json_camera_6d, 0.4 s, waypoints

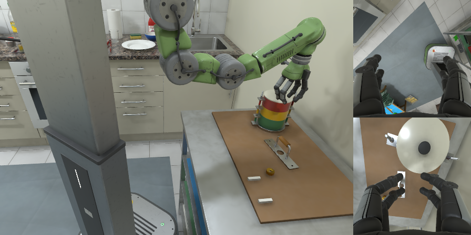R 437 -78 914, -2 81 59, 95 -17 27, 36, tips 18 -26 146, 18 26 147, -18 25 146, -18 -25 146. L -462 -338 1262, -3 83 56, 83 33 -44, 126, tips 18 74 147, 18 -74 147, -18 -74 147, -18 74 147. Base. Camera 629, 3 -83 -56
{"right": {"position": [0.437, -0.078, 0.914], "rotation": [-0.317, -0.561, 0.765, 0.948, -0.168, 0.270], "gripper": 0.036, "thumb": [0.018, -0.026, 0.146], "index": [0.018, 0.026, 0.147], "middle": [-0.018, 0.025, 0.146], "ring": [-0.018, -0.025, 0.146]}, "left": {"position": [-0.462, -0.338, 1.262], "rotation": [0.551, -0.449, 0.703, 0.834, 0.327, -0.444], "gripper": 0.126, "thumb": [0.018, 0.074, 0.147], "index": [0.018, -0.074, 0.147], "middle": [-0.018, -0.074, 0.147], "ring": [-0.018, 0.074, 0.147]}, "base": [0.000, 0.000, 0.000]}

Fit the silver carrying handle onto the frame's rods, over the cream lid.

{"right": {"position": [0.414, 0.010, 0.862], "rotation": [-0.241, -0.597, 0.765, 0.970, -0.116, 0.214], "gripper": 0.036, "thumb": [0.018, -0.026, 0.146], "index": [0.018, 0.026, 0.147], "middle": [-0.018, 0.025, 0.146], "ring": [-0.018, -0.026, 0.147]}, "left": {"position": [-0.462, -0.338, 1.261], "rotation": [0.551, -0.451, 0.702, 0.834, 0.328, -0.444], "gripper": 0.126, "thumb": [0.018, 0.074, 0.147], "index": [0.018, -0.074, 0.147], "middle": [-0.018, -0.074, 0.147], "ring": [-0.018, 0.074, 0.147]}, "base": [0.000, 0.000, 0.000]}
